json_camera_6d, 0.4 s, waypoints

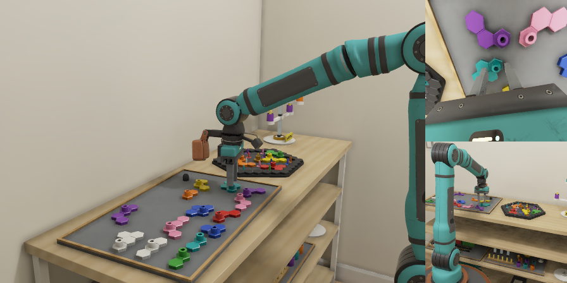R 62 122 1319, 0 97 26, -30 25 -92, 36. Camera 511, 0 -97 -26
{"arm": {"position": [0.062, 0.122, 1.319], "rotation": [0.955, 0.077, -0.286, -0.296, 0.246, -0.923], "gripper": 0.036}}

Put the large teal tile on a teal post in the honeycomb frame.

{"arm": {"position": [0.061, 0.138, 1.323], "rotation": [0.955, 0.078, -0.285, -0.296, 0.245, -0.923], "gripper": 0.036}}
